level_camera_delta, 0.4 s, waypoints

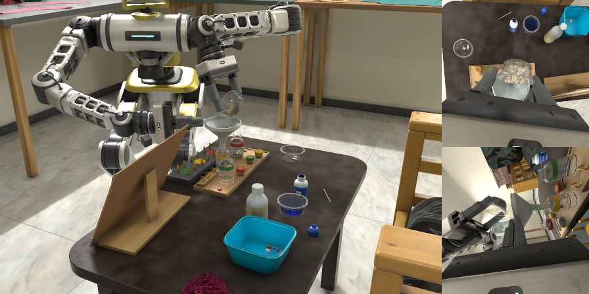R -65 429 1178, 100 -3 -4, 3 100 2, 0. L 20 370 1159, 33 89 -31, -67 -1 -74, 72. Base. Camera 586, 0 39 92, 100 1 0

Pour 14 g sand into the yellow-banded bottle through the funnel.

R500516500500500500499 L497523502490500488495 B500500500
